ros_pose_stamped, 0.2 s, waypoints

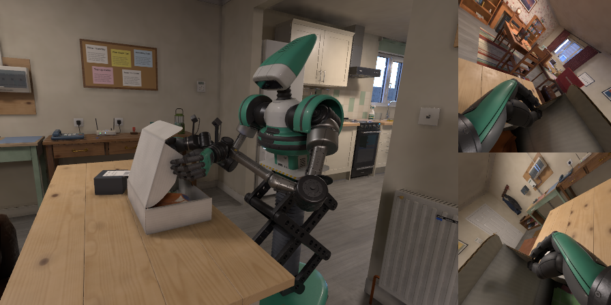R 597 -154 1006, 96 24 -15, 23 -97 -6, 0, tips 16 38 124, 21 53 126, 5 53 125, -12 52 121, -28 51 109. L 591 149 1009, 97 -17 -16, -16 -98 6, 0, tips 16 -36 124, 21 -50 124, 4 -50 126, -13 -50 121, -27 -56 109. Base. Camera 807 875 1205, -47 -86 -21, -88 48 3
right_pose: {position: {x: 0.5971, y: -0.1539, z: 1.0063}, orientation: {x: -0.755, y: -0.072, z: -0.644, w: 0.098}}
right_gripper: {position: 0.0000}
right_thumb: {thumb_x: 0.0161, thumb_y: 0.0382, thumb_z: 0.1242}
right_index: {index_x: 0.0208, index_y: 0.0529, index_z: 0.1256}
right_middle: {middle_x: 0.0046, middle_y: 0.0529, middle_z: 0.1247}
right_ring: {ring_x: -0.0120, ring_y: 0.0516, ring_z: 0.1210}
right_little: {little_x: -0.0277, little_y: 0.0507, little_z: 0.1091}
left_pose: {position: {x: 0.5906, y: 0.1493, z: 1.0095}, orientation: {x: 0.759, y: -0.043, z: 0.645, w: 0.076}}
left_gripper: {position: 0.0000}
left_thumb: {thumb_x: 0.0157, thumb_y: -0.0356, thumb_z: 0.1244}
left_index: {index_x: 0.0210, index_y: -0.0497, index_z: 0.1245}
left_middle: {middle_x: 0.0037, middle_y: -0.0502, middle_z: 0.1259}
left_ring: {ring_x: -0.0128, ring_y: -0.0500, ring_z: 0.1215}
left_little: {little_x: -0.0275, little_y: -0.0562, little_z: 0.1090}
base: {forward: 0.0000, left: 0.0000, turn_left: 0.000}

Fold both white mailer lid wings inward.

right_pose: {position: {x: 0.5932, y: -0.1530, z: 1.0000}, orientation: {x: -0.756, y: -0.074, z: -0.643, w: 0.100}}
right_thumb: {thumb_x: 0.0172, thumb_y: 0.0479, thumb_z: 0.1211}
right_index: {index_x: 0.0208, index_y: 0.0481, index_z: 0.1242}
right_middle: {middle_x: 0.0047, middle_y: 0.0487, middle_z: 0.1226}
right_ring: {ring_x: -0.0115, ring_y: 0.0492, ring_z: 0.1199}
right_little: {little_x: -0.0277, little_y: 0.0508, little_z: 0.1091}
left_pose: {position: {x: 0.5868, y: 0.1479, z: 1.0033}, orientation: {x: 0.757, y: -0.047, z: 0.648, w: 0.078}}
left_thumb: {thumb_x: 0.0162, thumb_y: -0.0459, thumb_z: 0.1212}
left_index: {index_x: 0.0205, index_y: -0.0451, index_z: 0.1226}
left_middle: {middle_x: 0.0044, middle_y: -0.0441, middle_z: 0.1229}
left_ring: {ring_x: -0.0123, ring_y: -0.0483, ring_z: 0.1203}
left_little: {little_x: -0.0274, little_y: -0.0569, little_z: 0.1090}
